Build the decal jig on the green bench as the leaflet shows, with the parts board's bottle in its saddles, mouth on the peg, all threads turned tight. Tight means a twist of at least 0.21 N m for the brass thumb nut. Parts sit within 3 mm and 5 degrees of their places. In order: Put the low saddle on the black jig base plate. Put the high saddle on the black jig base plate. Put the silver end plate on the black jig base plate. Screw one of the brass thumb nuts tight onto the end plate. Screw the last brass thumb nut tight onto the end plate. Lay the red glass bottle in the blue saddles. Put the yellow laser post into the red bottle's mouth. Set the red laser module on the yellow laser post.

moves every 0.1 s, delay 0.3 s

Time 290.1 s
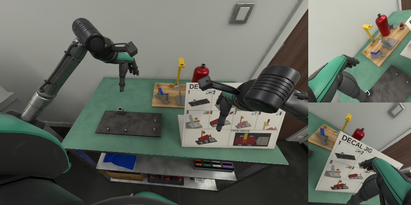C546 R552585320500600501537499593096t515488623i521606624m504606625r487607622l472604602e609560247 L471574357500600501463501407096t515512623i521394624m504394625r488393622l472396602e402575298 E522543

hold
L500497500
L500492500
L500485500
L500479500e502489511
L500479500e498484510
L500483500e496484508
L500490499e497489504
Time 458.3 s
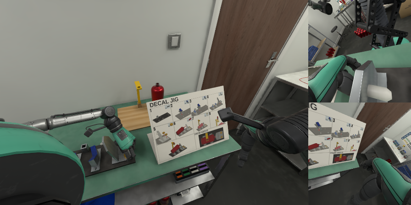C537 R564588310500600501550500587096t515488623i521606624m504606625r487607622l472604602e588592232 L461638335500600500425500567035t515478624i524428625m506428625r490460565l479462558e391560299 E530534

Lt500496500i500505500m500505500
Li500505500m500505500
Lt500497500i500505500m500505500
Lt500497501i499506500m500500499
Lt500497501i499501500m500499500
Lt500496500
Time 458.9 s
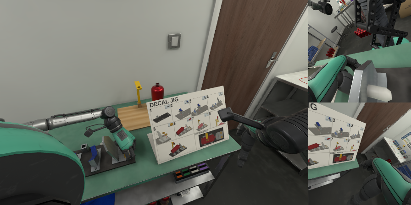C537 R564588310500600501550499587096t515488623i521606624m504606625r487607622l472604602e588592232 L461638335500600500425500567027t515474624i524433626m506432626r490460566l478461560e391560299 E530534

Lt500494499
Lt500494500
Lt500495499i500505499m500503499
Lt501486495i499510497m500509497r500500498l500500498
Lt502476490i498515495m500514494r500500497l501500497
L500499500500502500500t503473489i498516495m500514495
L500499500500512500500t502477491i498514496m500511496r500500497l501499497
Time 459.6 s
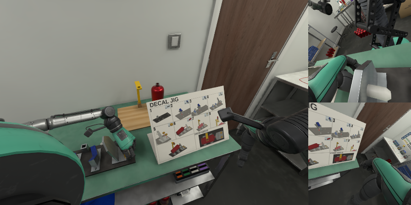C537 R564588310500600501550499587096t515488623i521606624m504606625r487607622l472604602e588592232 L461638335500600500425500567021t516469625i524433626m506432625r490460566l478461559e391560299 E530534

L501499500500523500500t501482494i498511497m499509497r500500497
L501499500500529500500r500500497l500500498
L501499500500531500500r500500497l500500498
L501499500500531500500t502479492i498512496m500510496l500500498
L501499500501531501500t502476491i498514496m500511496r500499497l500499498
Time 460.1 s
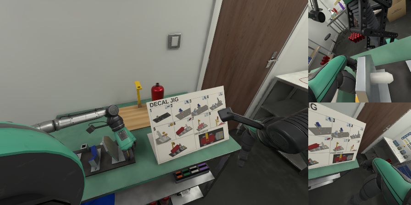C537 R564588310500600501550499587096t515488623i521606624m504606625r487607622l472604602e588592232 L461638335501600500445500584020t516468624i524434625m506433625r490460561l479460555e396567301 E530534

L501499500501531501500t502473489i498515495m500512495l500499498
L501499500500529500500
L501499500499519500500t502476491i498514496m500511496r499499499l500499499
Lt502474489i497515495m500512495l500499499
Lr499499499
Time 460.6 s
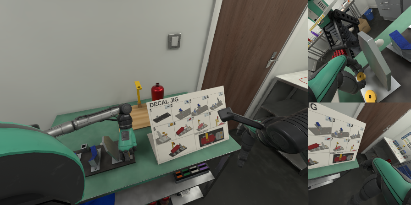C537 R564588310500600501550499587096t515488623i521606624m504606625r487607622l472604602e588592232 L461638335501600500500500600019t516468624i524434625m505434625r490459557l478459552e405574306 E530534

Lt501481493i498511497m501508497r500499499
Lt501482494
hold
Lt500490497i499506498m500504498
L500498500t500499500i499500500m499500500
L500498500501492500500t500501500i500499500m499499500
L500498500501476500500t500501500i500499500m500499500
L500499499500464500500t500502500i500498500m500498500
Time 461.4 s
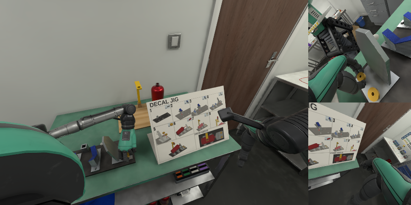C537 R564588310500600501550499587096t515488623i521606624m504606625r487607622l472604602e588592232 L461638335500600500502500600022t516469624i524433626m506433625r490457556l478458551e406575307 E530534

L499500499500459500500t500502500i500498500m500497500
L499500500500459500500t500508500i500495500m500495500r500501504l500501503e474475487
L499500500500459500500t500508500i500497500m500498500
L499500500500467499500t500505500r500503504l501502505
L499500499500483499500i500501500m501501500r500501505l500501503
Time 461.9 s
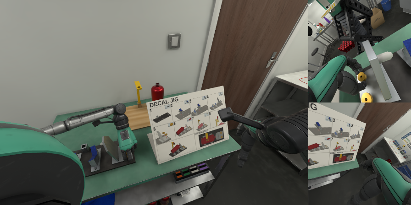C537 R564588310500600501550500587096t515488623i521606624m504606625r487607622l472604602e588592232 L461638335499600501448499585030t515474625i524429626m506429625r490458557l478458552e396568301 E530534

L499500499500495499500l500500503
Lr500499503l500500502
L499500500r500500502
Lr500500502l501500501
hold
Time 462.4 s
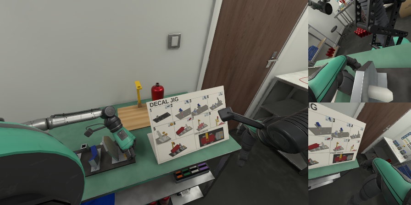C537 R564588310500600501550499587096t515488623i521606624m504606625r487607622l472604602e588592232 L461638335500600501425500566036t515479625i524428626m507428625r490460564l478460557e391560299 E530534

Ll500500501
Lt500497500i500504500m500503500l500501501
Lt500494500i500506500m500505500
Li500507500m500505500
L500500500t500495500i500502500m499500500
Lt500495500m500499500
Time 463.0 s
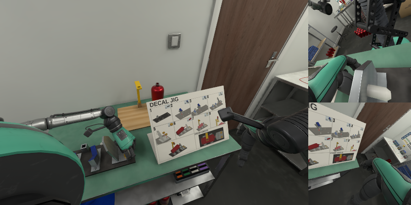C537 R564588310500600501550499587096t515488623i521606624m504606625r487607622l472604602e588592232 L461638335500600501425500567030t515476625i524431626m507431625r490460566l478461559e391560299 E530534

Lt499495500i500500499
Lt499495500
Lt500496499i499506499m500503499
Lt501487495i498512497m499508497r500500498l501500498
Lt502479492i498516496m499512496r500500497
L500500500500502500500t503476491m499512496r500500497l501500497
L501499501500512500500i498515496r500500497
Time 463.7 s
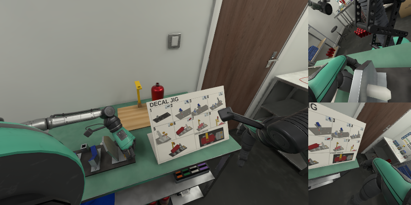C537 R564588310500600501550499587096t515488623i521606624m504606625r487607622l472604602e588592232 L461638335500600501425500567022t515469624i524433626m506432625r490460565l479461559e391560299 E530534

L501499501500523500500t502476491r500500497l500500498
L501500501500530500500t502474489i497515495m500512495r500500497l500500498
L501500500500531500500r500500497l500499498
L501499500500531501500t501474490r500499497l500499498
L501499500500531501500t500475490i498517494m501511496l500499498
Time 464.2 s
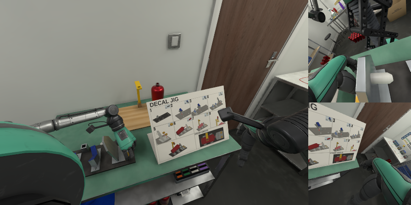C537 R564588310500600501550499587096t515488623i521606624m504606625r487607622l472604602e588592232 L461638335501600501445500584019t517468624i524435626m505434625r490460560l479461555e396567301 E530534

L501499500500531500500
L501499500500529500500t498474489m501510496r500499498l500499498
L500499500500519501500
L499499500500508501500
L499499500r499498499
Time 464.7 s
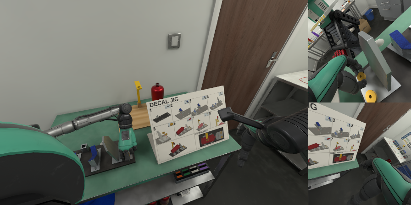C537 R564588310500600501550499587096t515488623i521606624m504606625r487607622l472604602e588592232 L461638335501600500496500600019t519468624i525435626m506435624r490459557l478459552e405574306 E530534

hold
Lt497481493i498512496m500507497r500499500
Lt499493498i499504499m500503499r500501500
L499498500500498500500t500501500i500499500m500499500
L499498500500484500500t500501500i500499500m500499500r500501500
L499499500501469500500t499501500i500499500m500498500
L499499499501460500500t500502500i500498500m500498500
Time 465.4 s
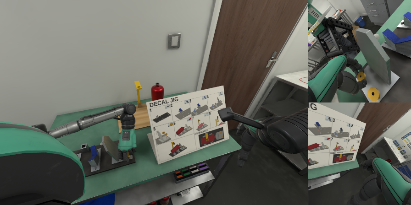C537 R564588310500600501550500587096t515488623i521606624m504606625r487607622l472604602e588592232 L461638335500600500502500600021t519469624i525433626m505434625r490458556l478459551e406575307 E530534

L500499499500458499500t499507500i500495500m500495500r500501502l500501501
L500500500500458499500t498507500i499495500m501494500r500503503
L500500500500461499500t497505500i499498499m501497500r500501505l501502505e476467489
L499500500500475500500m501501500l501501504
L499500500500489499500m500502500r500501503
